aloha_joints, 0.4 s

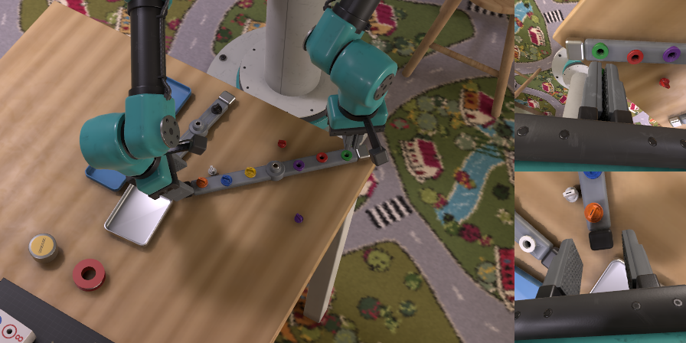R joints -3 69 43 9 79 70, 794 -156 51, -19 46 -87, 92 38 0, 44. L joints -13 49 94 -28 45 48, 679 137 77, 0 0 -100, 24 -97 0, 3. Camera 1473 47 1301, -50 -5 -87, -13 99 2
[-0.226, 0.850, 1.644, -0.491, 0.789, 0.846, 0.03, -0.049, 1.209, 0.746, 0.150, 1.372, 1.218, 0.47]

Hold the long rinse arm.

[-0.225, 0.850, 1.642, -0.490, 0.791, 0.844, 0.00, -0.055, 1.225, 0.796, 0.154, 1.305, 1.213, 0.47]
